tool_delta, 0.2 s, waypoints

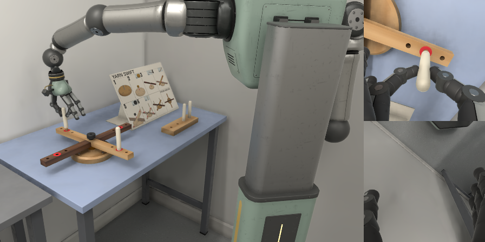R 471 573 1327, 0 100 1, -98 0 -18, 126, tips 0 -75 145, 23 74 147, 0 74 147, -23 74 147. L -472 513 1231, 10 99 -2, -94 10 32, 10, tips 0 14 144, 23 -80 145, 0 -13 146, -23 -78 145. Base. Camera 1477, 2 39 92, 100 -5 0

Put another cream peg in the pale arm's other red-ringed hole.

R501500500500501500500 L499502509500500500490t500475487i500500500m500538475r500500500 B500500500
